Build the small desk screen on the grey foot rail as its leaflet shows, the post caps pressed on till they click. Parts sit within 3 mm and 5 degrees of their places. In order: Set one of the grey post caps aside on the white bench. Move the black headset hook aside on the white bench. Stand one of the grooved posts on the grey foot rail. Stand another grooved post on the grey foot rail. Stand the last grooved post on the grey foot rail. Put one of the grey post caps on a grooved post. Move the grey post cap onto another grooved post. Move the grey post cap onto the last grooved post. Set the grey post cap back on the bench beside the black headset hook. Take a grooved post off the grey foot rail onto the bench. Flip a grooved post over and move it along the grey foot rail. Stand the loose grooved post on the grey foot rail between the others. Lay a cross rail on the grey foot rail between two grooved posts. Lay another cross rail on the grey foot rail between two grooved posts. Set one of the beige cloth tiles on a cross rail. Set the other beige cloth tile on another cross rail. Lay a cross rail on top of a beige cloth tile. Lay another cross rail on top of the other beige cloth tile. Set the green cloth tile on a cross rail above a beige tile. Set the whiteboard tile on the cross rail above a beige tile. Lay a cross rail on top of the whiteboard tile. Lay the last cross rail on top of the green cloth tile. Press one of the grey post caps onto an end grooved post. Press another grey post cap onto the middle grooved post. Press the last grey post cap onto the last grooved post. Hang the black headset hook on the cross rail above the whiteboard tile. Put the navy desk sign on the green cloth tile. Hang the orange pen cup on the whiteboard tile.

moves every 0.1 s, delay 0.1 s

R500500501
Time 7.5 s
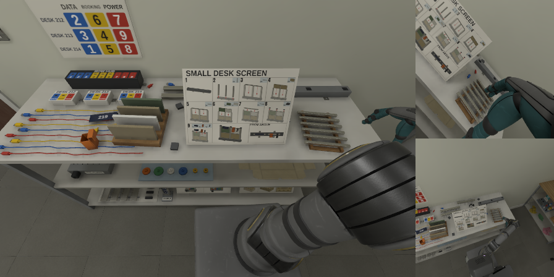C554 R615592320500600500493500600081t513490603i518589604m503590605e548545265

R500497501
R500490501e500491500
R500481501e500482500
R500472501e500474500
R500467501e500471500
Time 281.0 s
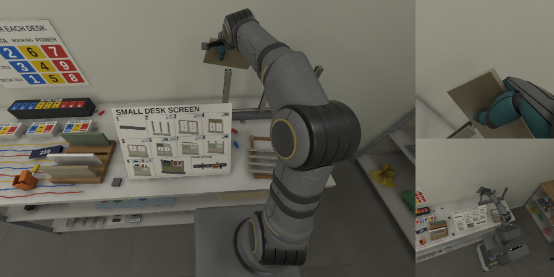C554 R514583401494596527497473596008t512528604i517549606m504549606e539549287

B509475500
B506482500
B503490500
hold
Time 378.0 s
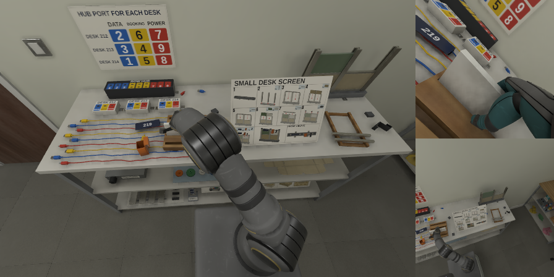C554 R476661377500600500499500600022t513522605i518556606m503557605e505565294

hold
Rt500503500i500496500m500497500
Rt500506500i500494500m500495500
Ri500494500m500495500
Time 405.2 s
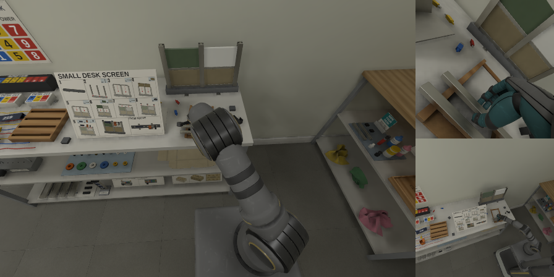C554 R491667390500600501506499600013t513526605i518551606m504553605e508571304

Rt500505500m500495500
Rt500500499i499499500m500495500
Rt500500499
Rt500507498i499495498m500499499
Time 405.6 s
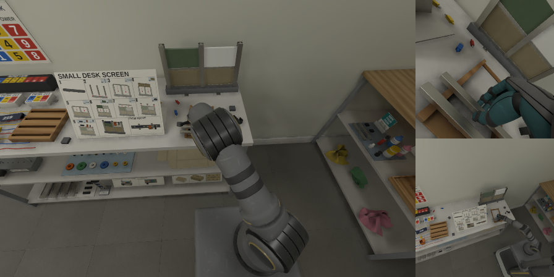C554 R491667390500600501506499600010t513527605i518549606m504549606e508571304

Rt501512497i500493498
Ri500494498
Rt501510498m500498499
Ri499493498
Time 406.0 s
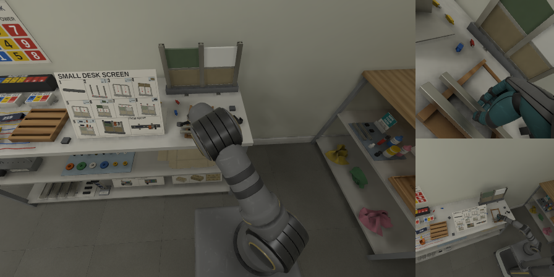C554 R491667390500600501506499600008t513528605i518548606m504550605e508571304

hold
hold
hold
R501487500
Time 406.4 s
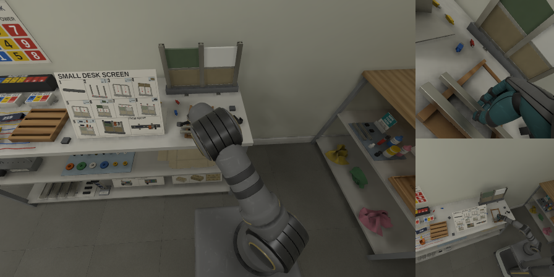C554 R491667390500600501506499600008t513528605i518548606m504549605e508571304

R501473500
R502457501501501501500
R503447502503501502500
R504439503505501504500
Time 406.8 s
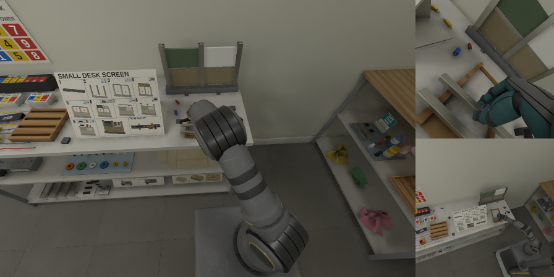C554 R491659390500600501506499600008t513528605i518548606m504549605e511566301

R504432503506501504500
R504427504507500504500
R505425504508500504500
R505424505508500503500
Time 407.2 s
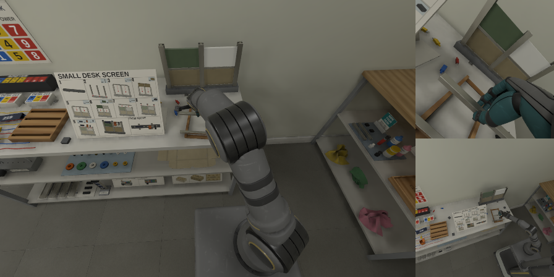C554 R492638391495600508507493599008t513528605i518548606m504549605e518557294

R504424505509500503500
R504424506509499502500
R505425507510499501500
R507426510510498501500
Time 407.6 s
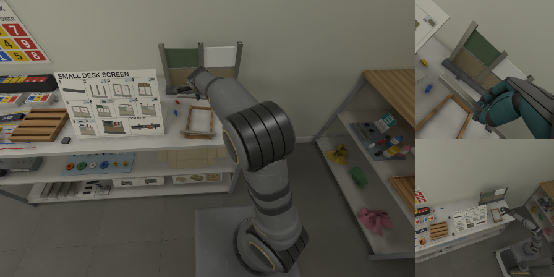C554 R493615393492598517507483598008t513528605i518548606m504549605e524552287

R509429513511497500500
R512440516512497500500
R514454517512496500500
R511471514510497500500
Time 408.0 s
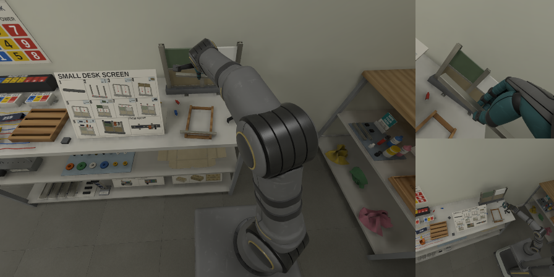C554 R496594397491596528504472596008t512528605i518548606m504549605e527550285

hold
hold
hold
hold
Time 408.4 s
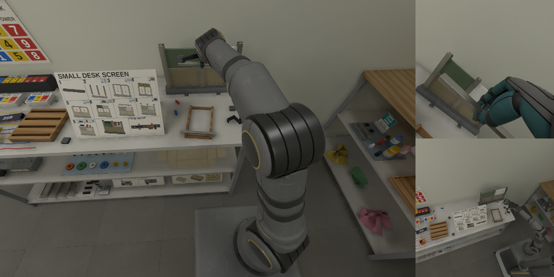C554 R498589400491593534502466594008t512528605i518548606m504549605e528550285

hold
B503499500
B511497500
B524493500
B537489500
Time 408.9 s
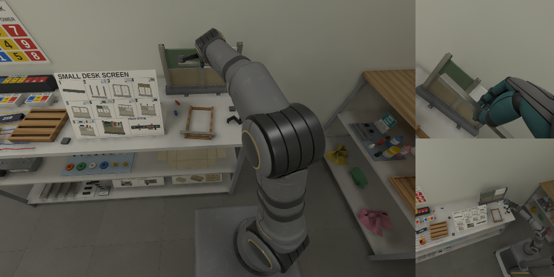C554 R498588400491593535502465594008t512528605i518548606m504549605e529550288

Rt500509497 B548486500
B555484500
B561482501
B563481501
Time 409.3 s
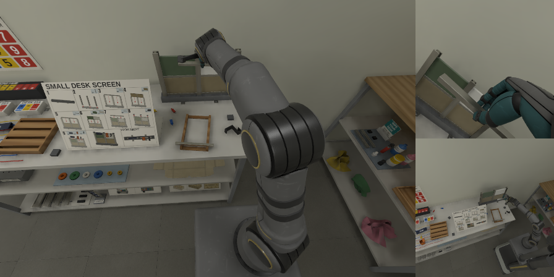C554 R498589400491593535502465594008t512528605i518548606m504550605e529550288

B563482500
B559483500
B553484500
B544487500
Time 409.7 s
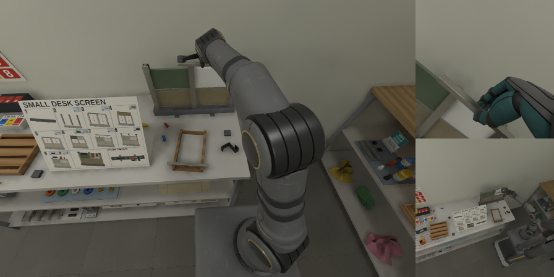C554 R498589400491593534502466594008t512528605i518548606m504550605e529550287

B533490500
B521494500
hold
hold
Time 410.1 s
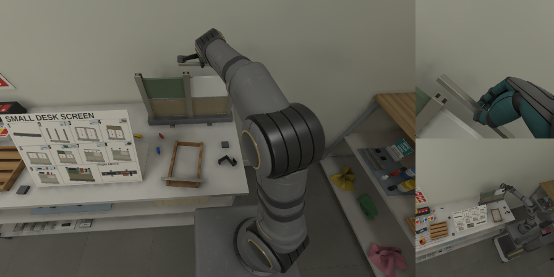C554 R497589400491593534502466594008t512528605i518548606m504550605e528550284

hold
hold
hold
R508503507502499500500
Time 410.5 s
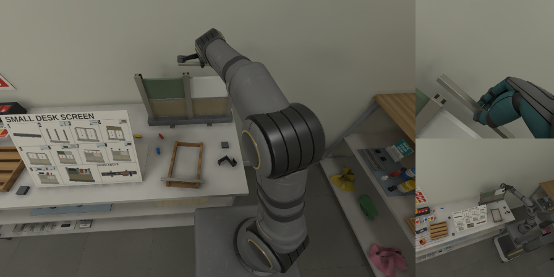C554 R497589400491593535502465594008t512528605i518548606m504550605e528550285

R515507512505498500500
R520513516507498500500
R520515516507498500500t502509498
R514513512
